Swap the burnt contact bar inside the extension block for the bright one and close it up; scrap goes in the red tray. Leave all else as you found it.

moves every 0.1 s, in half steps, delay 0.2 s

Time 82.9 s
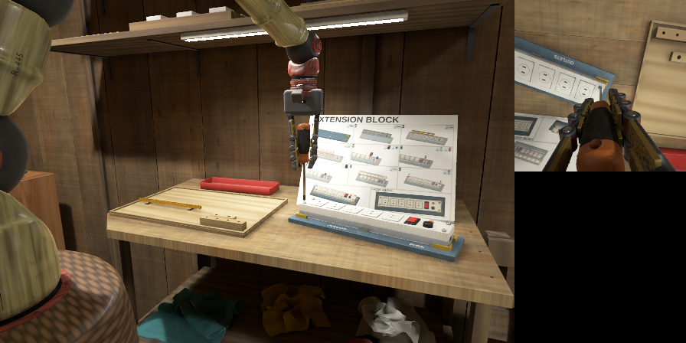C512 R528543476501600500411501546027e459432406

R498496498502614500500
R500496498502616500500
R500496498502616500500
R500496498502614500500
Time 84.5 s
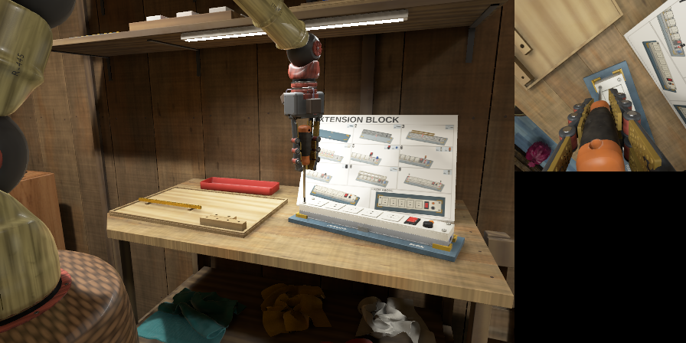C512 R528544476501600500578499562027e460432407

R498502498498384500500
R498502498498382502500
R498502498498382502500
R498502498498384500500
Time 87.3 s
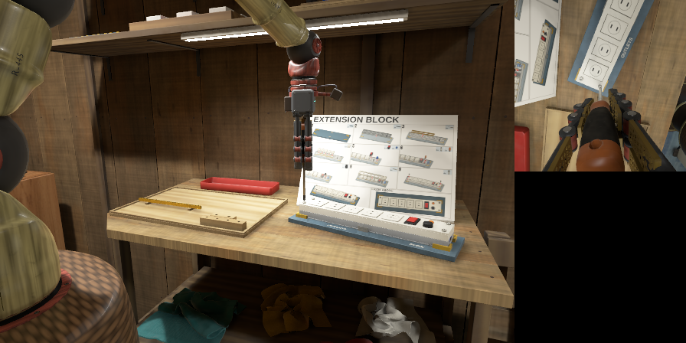C512 R527543476500600500468500405027e459432406

R500496498500616500500
R500498498502614500500
R498498498502614500500
R498494498502614500500
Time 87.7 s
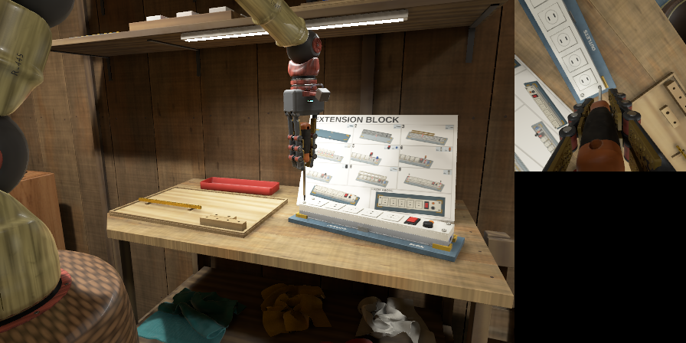C512 R528543476501600500404501473027e459432406

R498494498502614500500
R500496498502616500500
R500498498500616502500
R500498498500614502500
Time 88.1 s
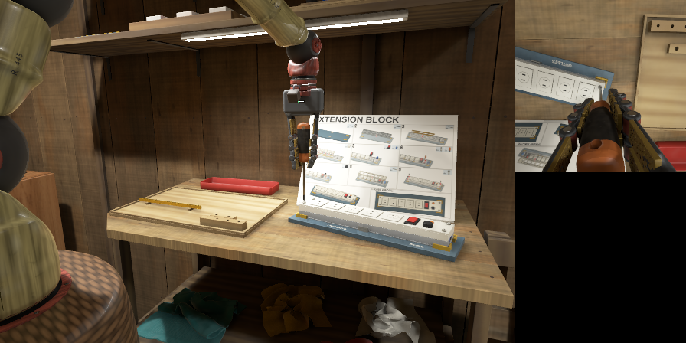C512 R527543476501600500411501546027e459431406

R500496498502614500500
R498496498502616498500
R498496498502616500500
R498496498502614500500
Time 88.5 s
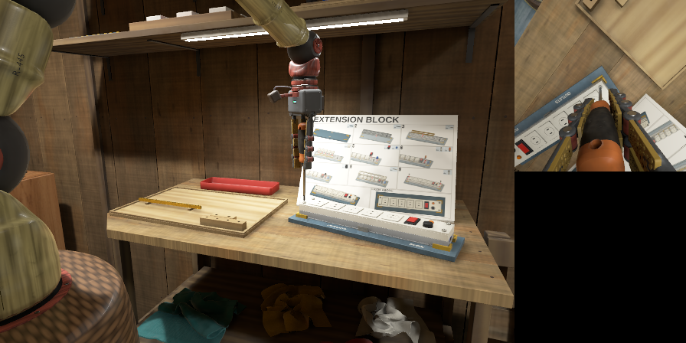C512 R528543476501600500488500599027e459432406

R501496496500614500500
R501496496500616500500
R498496498502608500500
R498496498502566500500
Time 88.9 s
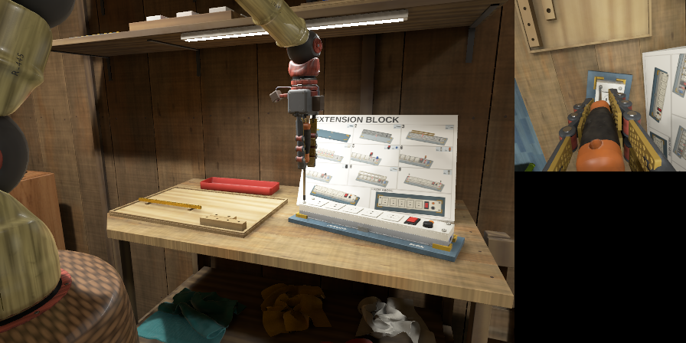C512 R528543476500600499568500573027e459432406

R498496498500524500500
hold
hold
R500506498
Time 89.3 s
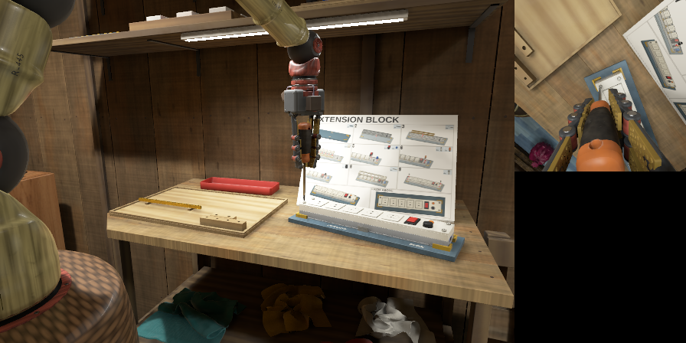C512 R528543476500600500587500550027e459432406

R501512496500492500500
R501510496500452500500
R498502498500408500500
R498502498500388500500
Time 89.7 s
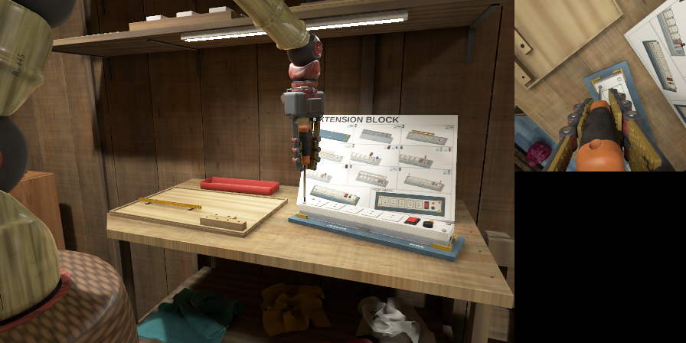C512 R528544476500600500578500562027e460433407

R498502498500384500500
R498502498500382500500
R498502500498382500500
R498502500498382500500
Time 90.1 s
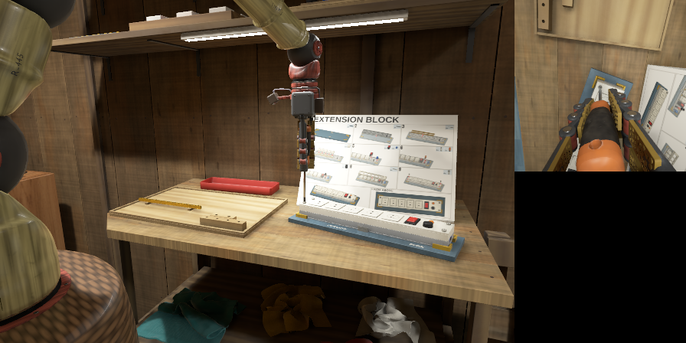C512 R528544476501600500505500600027e460432407

R498502498498382500500
R498502498500384500500
R498502498500384500500
R498502498500382500500
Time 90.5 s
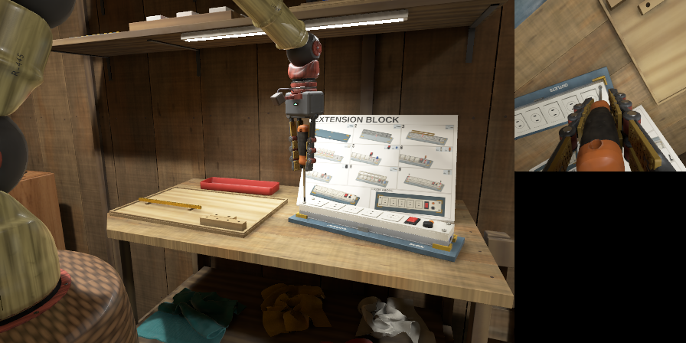C512 R528544476501600500427501568027e460432407

R498502498498382500500
R498502498498382500500
R498502498498382500500
R497502497500382500500
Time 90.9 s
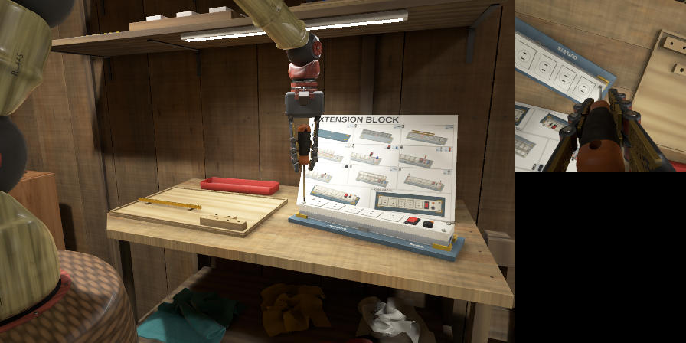C512 R528544476501600500401501488027e460433407

R497502495500384500500
R497502495500384500500
R499502496498382500500
R499502496498382500500
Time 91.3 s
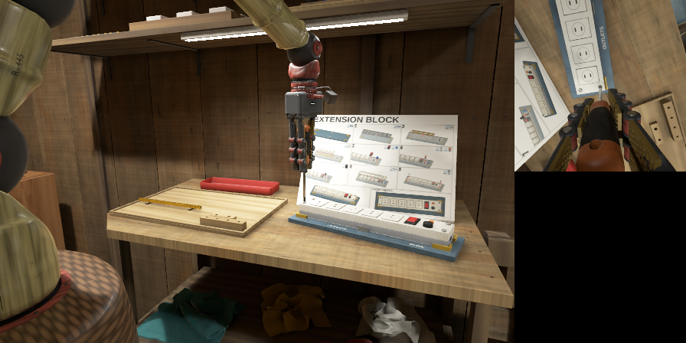C512 R528544476500600501445501416027e460432407

R499502496498382500500
R499502496500382500500
R499500496500392498500
R499494496500436498500
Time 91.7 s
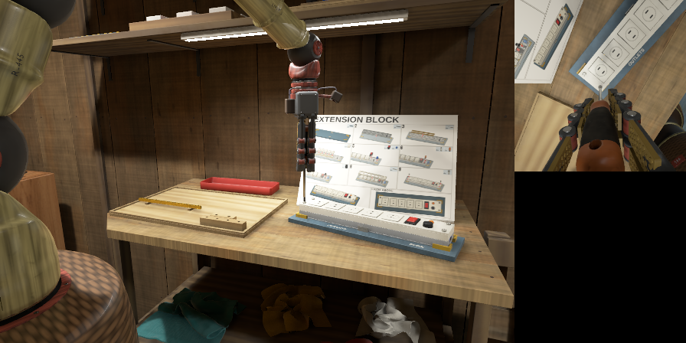C512 R528544476500600500518500402027e460433407

R498486498500490500500
R498484498500548500500
R498488498500592500500
R498496498500612500500
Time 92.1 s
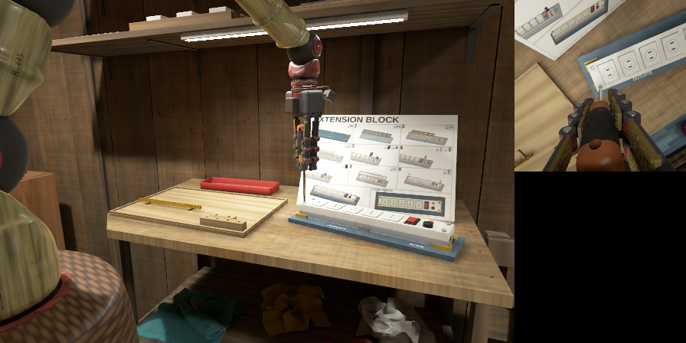C512 R528543476500600500548500412027e459432406

R500498500502614500500
R500498500502614500500
R498496498502614500500
R498494498500614500500
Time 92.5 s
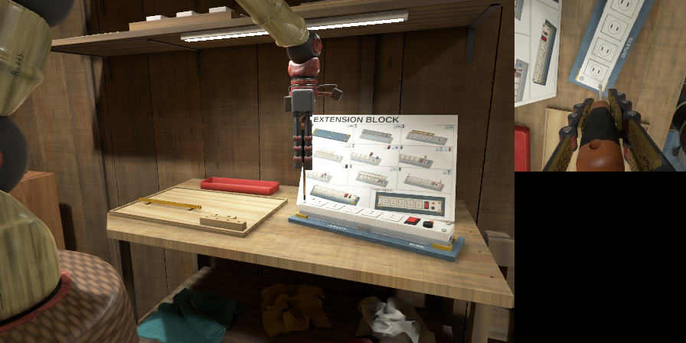C512 R528543476500600500458500409027e459432406

R500496498500614500500
R500496498502616500500
R500498498502616500500
R500496498502614500500
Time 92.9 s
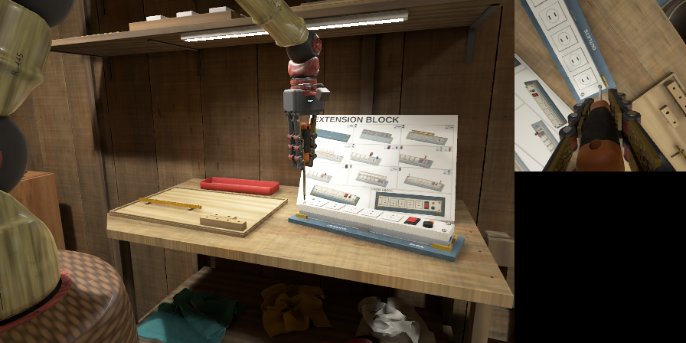C512 R528543476501600500407501462027e459432406

R500496498500614500500
R500496498500616500500
R498496498502616500500
R499496496502614500500
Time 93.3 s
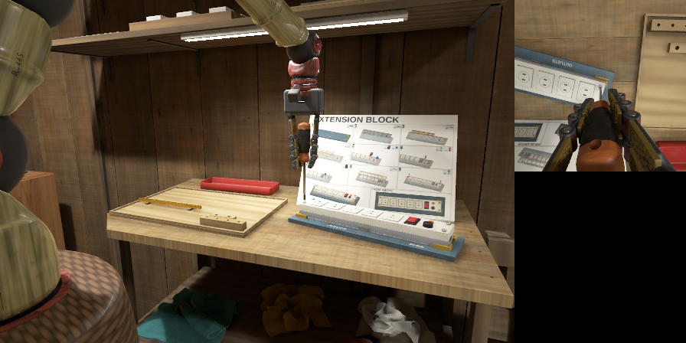C512 R528543476501600500417501556027e459432407

R499496496502614500500
R501496496502614500500
R501496496502616500500
R500496498502616500500
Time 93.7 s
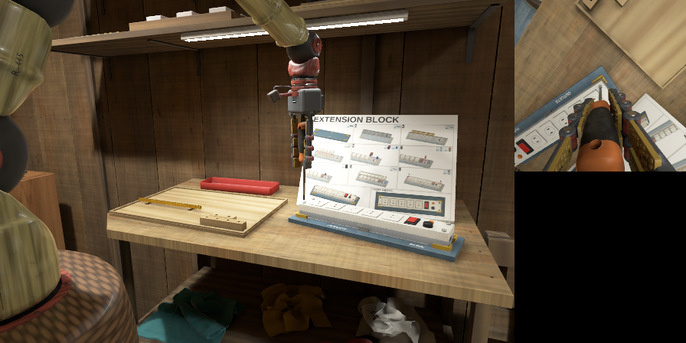C512 R528543476501600500488500599027e459432406

R498496498502614500500
R498496498502614500500
R499496496502608500500
R499496496500568500500
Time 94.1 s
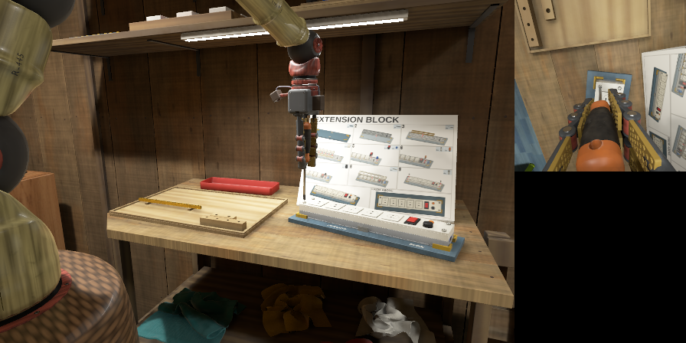C512 R528543476501600500568500574027e459432406

R498496498500524500500
hold
hold
R498506498
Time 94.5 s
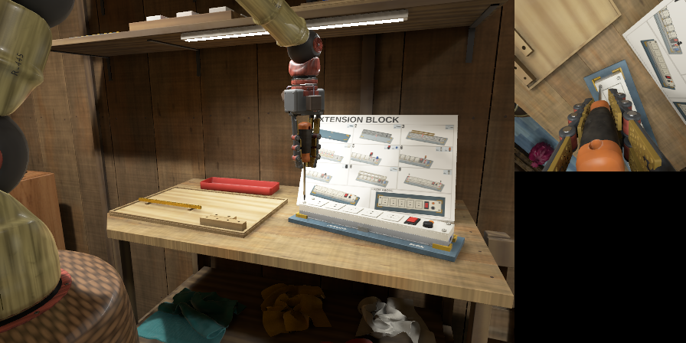C512 R528543476500600500587500550027e459432406

R499512496500492500500
R501510496500452500500
R500502498500408500500
R500502500498388500500
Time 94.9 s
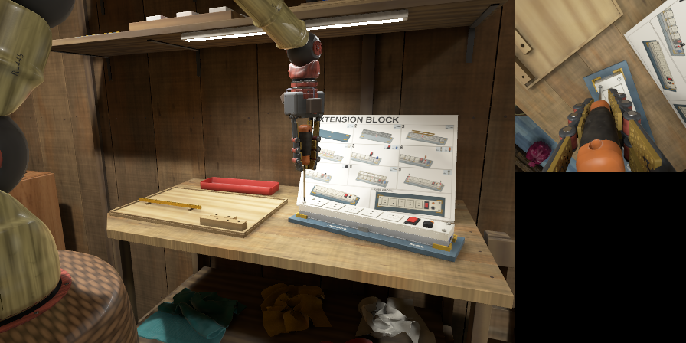C512 R528544476501600500578500562027e460432406

R500502500498384500500
R500502500500382500500
R498502498500382500500
R498502498500382500500
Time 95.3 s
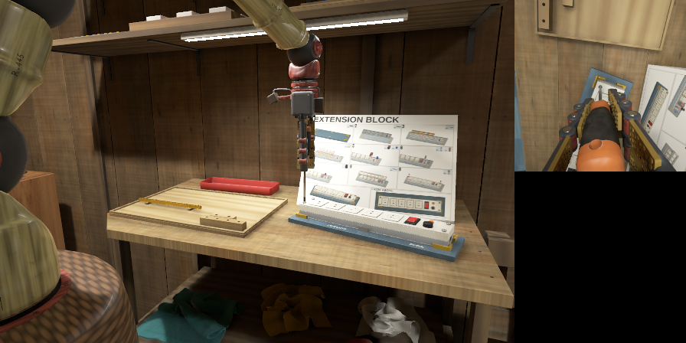C512 R528544476501600500505500600027e460433407

R498502498500384500500
R498502500498384500500
R498502500498382500500
R498502498500382500500
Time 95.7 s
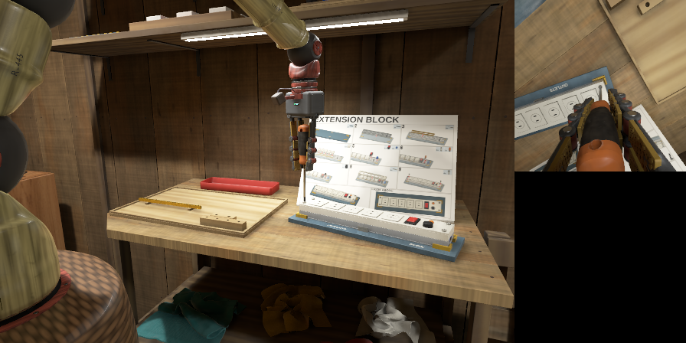C512 R528544476501600500427501568027e460433407

R497502497500382500500
R497502497500382500500
R497502497498382500500
R497502497498384500500
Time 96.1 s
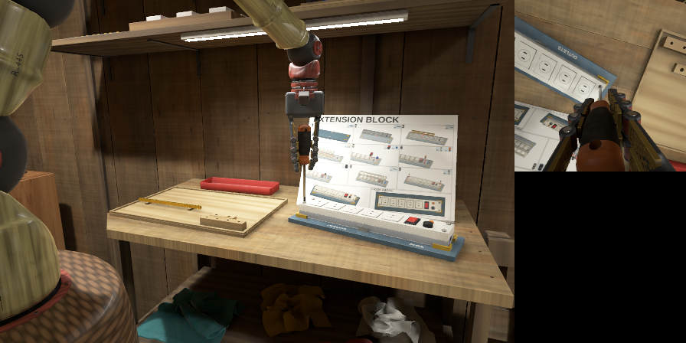C512 R528544476501600501401501488027e460432407

R497502497498384500500
R497502495500382500500
R499502496500382500500
R499502496500382500500
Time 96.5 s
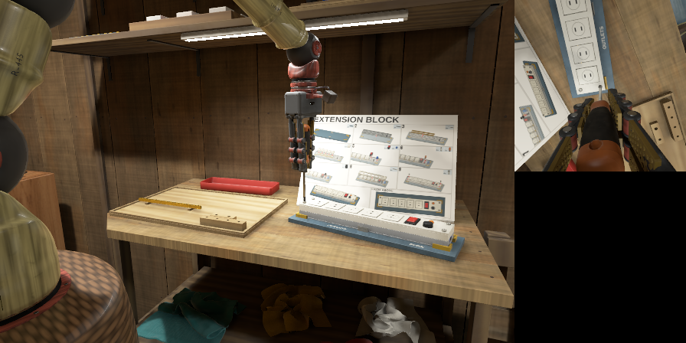C512 R527544476500600500445500416027e460432407

R499502496498382500500
R499502496498382500500
R499500496500392498500
R499494496500436498500
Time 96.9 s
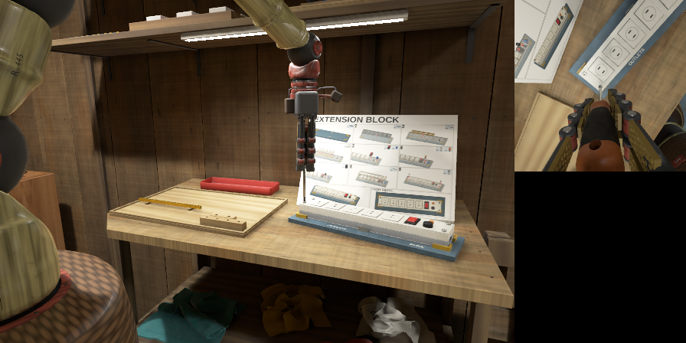C512 R527544476500600500529500404027e460433407

R498486498500490500500
R498484498500548500500
R498488498500592500500
R498496498502612500500
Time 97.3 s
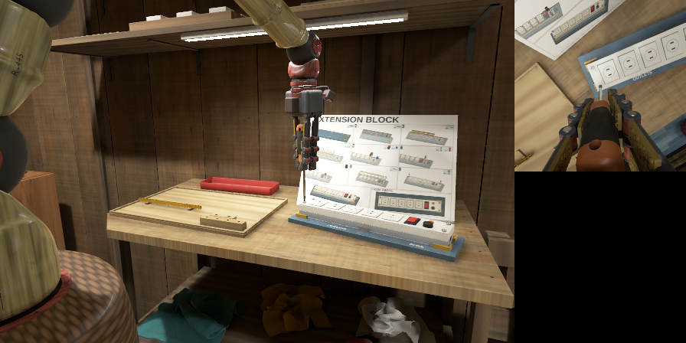C512 R527543476500600500540500408027e459432406

R500496500502614500500
R500496500502614500500
R500496500500614500500
R500498498500614500500
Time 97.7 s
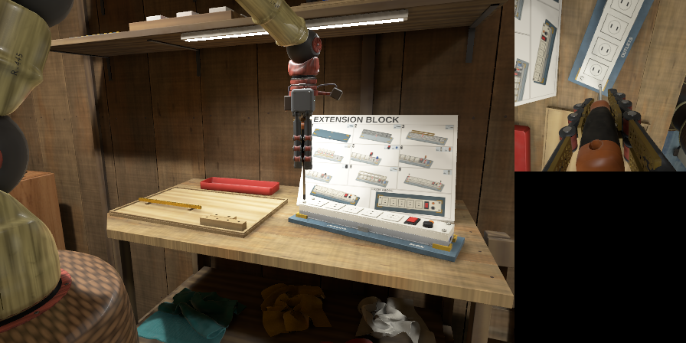C512 R527542476500600501458501409027e459432406

R500498498502616500500
R500496498502616500500
R500494498502614500500
R500496498500614500500
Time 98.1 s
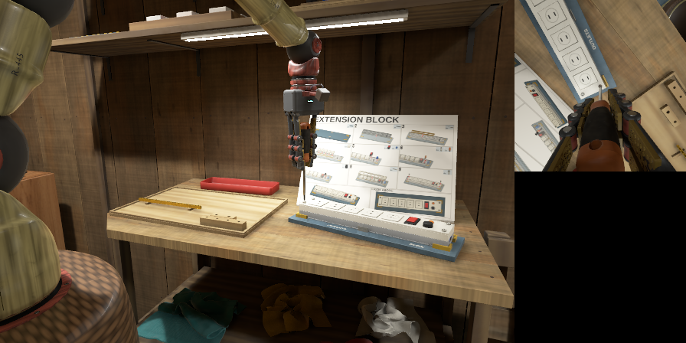C512 R527543476501600500407501463027e459432406

R501498496500614500500
R501496496502616500500
R501496496502616500500
R499496496502614500500
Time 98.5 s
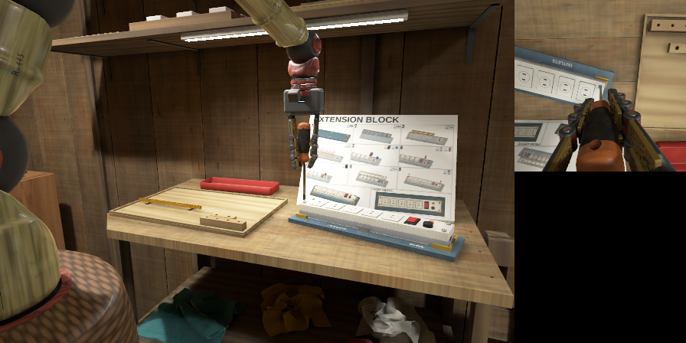C512 R528543476501600500411501546027e459432406

R498496498502614500500
R500496498502616500500
R501496496502616500500
R499496496502614500500
